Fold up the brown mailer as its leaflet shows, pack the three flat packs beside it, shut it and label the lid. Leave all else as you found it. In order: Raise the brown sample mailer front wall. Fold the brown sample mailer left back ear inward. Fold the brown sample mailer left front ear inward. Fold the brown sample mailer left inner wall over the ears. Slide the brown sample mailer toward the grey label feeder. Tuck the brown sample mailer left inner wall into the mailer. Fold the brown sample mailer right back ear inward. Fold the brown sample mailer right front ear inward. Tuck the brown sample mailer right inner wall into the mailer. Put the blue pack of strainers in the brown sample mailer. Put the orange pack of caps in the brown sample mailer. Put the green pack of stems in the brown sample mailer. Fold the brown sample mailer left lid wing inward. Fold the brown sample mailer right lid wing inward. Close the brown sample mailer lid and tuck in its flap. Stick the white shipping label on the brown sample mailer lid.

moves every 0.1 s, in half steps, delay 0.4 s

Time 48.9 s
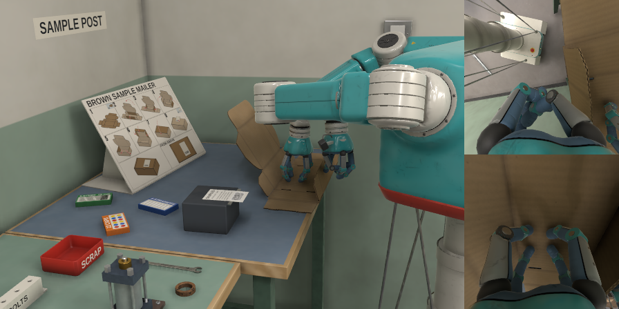C517 R543632619494600502547504412034t500474623i519500621m500521621r473500623e610543624 L567621582504598481402500483000t500475578i487500592m500501608r401500606e521556537

R508512496i521500505m500518505 L535502485514496505500
R513494499i522500505m500519505 L548500482511498502500
R522480507i521500504m500519504 L558494472
R530484523500500500500m500513502 L570472437500502500500
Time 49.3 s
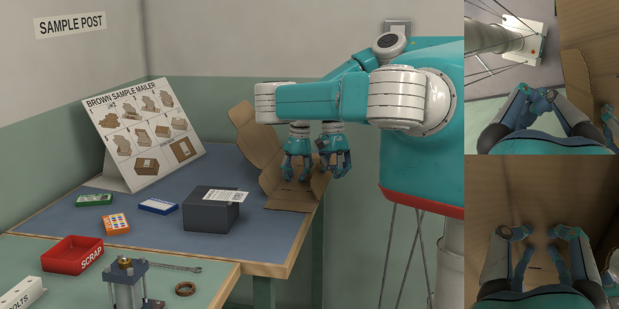C517 R543632619494600502547504412034t500473623i521500621m500521621r473500623e610543625 L565621583504598479402500482000t500475578i487500592m500501607r402500606e521556537

R536492537499500497500i497500500m500496499 L554458404500508500500
R538500540i487500498m500489498 L490468387500518500500
R535500541499500494500i485500497m500487497 L428484385500526500500r500500499
R535500541499500494500i489500498 L398494391498532499500
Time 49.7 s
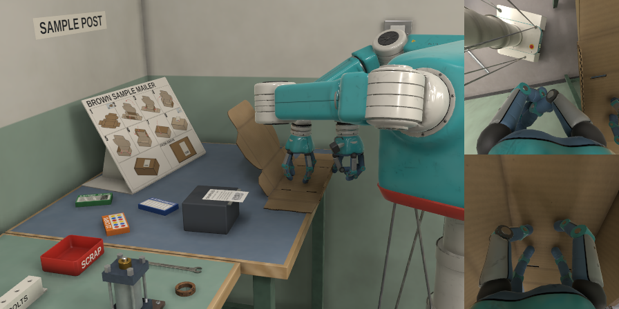C517 R545630620495600501547504412050t500473623i538500626m500536626r473500623e612541626 L575622579503599486402500481000t500475578i486500592m500501607r402500607e522556537

R534500535499500494500 L386498408496536499500r499500499
R521500519 L374504447491536499500
L359510486488538497500
L353514513485538494500
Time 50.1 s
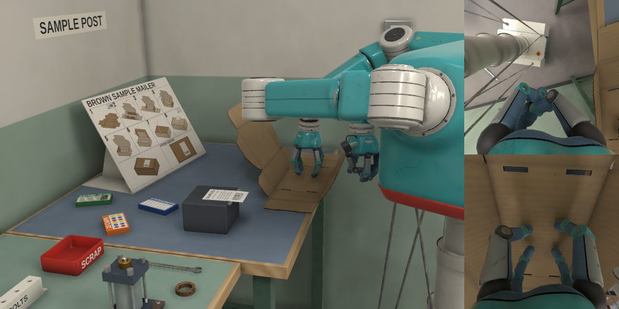C517 R553630628498600501547502412045t500473623i532500624m500531624r473500623e618540631 L574615557501599487400500494000t500475578i486500592m500501607r402500607e511553529

L372512521485534497500
R503496499 L430506513493520500500
hold
hold
